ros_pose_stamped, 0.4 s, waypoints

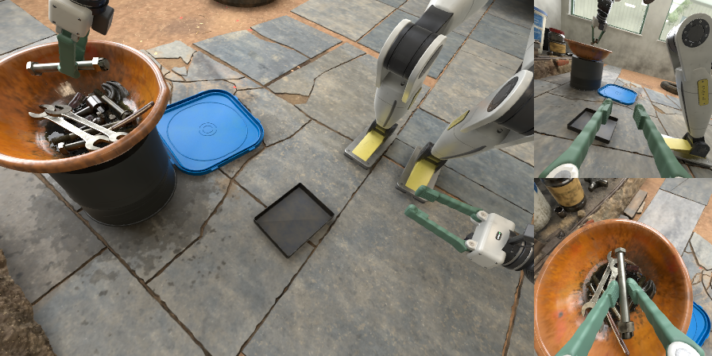R 647 -602 408, 28 -45 -85, -79 -61 6, 14. L 353 78 268, 1 -100 -9, -100 -2 8, 42. Camera 792 -38 747, -47 -29 -83, -62 78 8
right_pose: {position: {x: 0.6470, y: -0.6019, z: 0.4076}, orientation: {x: 0.868, y: -0.414, z: 0.231, w: 0.147}}
right_gripper: {position: 0.0141}
left_pose: {position: {x: 0.3527, y: 0.0775, z: 0.2683}, orientation: {x: 0.547, y: -0.497, z: 0.459, w: 0.493}}
left_gripper: {position: 0.0419}

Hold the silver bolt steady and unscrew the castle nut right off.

right_pose: {position: {x: 0.6312, y: -0.4700, z: 0.4727}, orientation: {x: 0.814, y: -0.529, z: 0.239, w: 0.005}}
right_gripper: {position: 0.0000}
left_pose: {position: {x: 0.3782, y: 0.0737, z: 0.3091}, orientation: {x: 0.571, y: -0.605, z: 0.433, w: 0.349}}
